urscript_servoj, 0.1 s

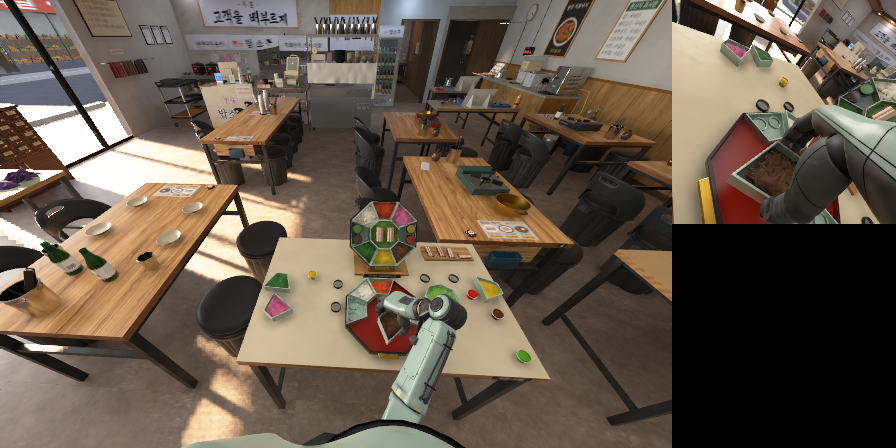R joints -1 10 107 37 -103 -61, 522 134 910, 0 1 -100, 25 97 1, 76, tips 19 9 149, 30 104 150, 8 104 149, -13 51 67. Torso joints 694. Base. Head 38 40. Camera 98 52 1684, 60 47 -64, 61 -79 0
servoj([-0.0195, 0.1758, 1.8749, 0.6443, -1.7903, -1.0645])
rq_move(86)
set_thumb([0.019, 0.009, 0.149])
set_index([0.030, 0.104, 0.150])
set_middle([0.008, 0.104, 0.149])
set_ring([-0.013, 0.051, 0.067])
set_torso([0.694])
set_base([0.000, 0.000, 0.0000])
set_head([0.6620, 0.6978])

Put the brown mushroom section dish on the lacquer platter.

servoj([0.0501, 0.2603, 1.7530, 0.6600, -1.8349, -1.1841])
rq_move(119)
set_thumb([0.020, 0.024, 0.148])
set_index([0.030, 0.097, 0.150])
set_middle([0.008, 0.096, 0.148])
set_base([0.000, 0.000, -0.0004])
